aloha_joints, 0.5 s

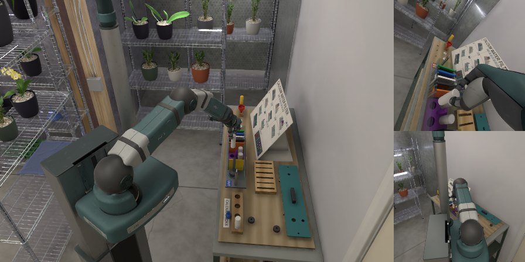R joints -92 71 65 7 0, 18 725 189, 0 1 -100, -4 100 1, 10, tips 15 29 124, 15 64 126, 6 44 66. Torso joints 880. Base. Camera 678 -343 1236, -50 59 -63, 78 63 -3
[-1.607, 1.231, 1.127, 0.123, -0.001, 0.10, 0.015, 0.029, 0.124, 0.015, 0.064, 0.126, 0.006, 0.044, 0.066, 0.880, 0.000, 0.000, 0.000]

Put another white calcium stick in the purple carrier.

[-1.606, 1.378, 1.016, 0.083, 0.000, 0.00, 0.015, 0.035, 0.123, 0.015, 0.059, 0.124, 0.006, 0.044, 0.066, 0.880, 0.000, 0.000, 0.000]
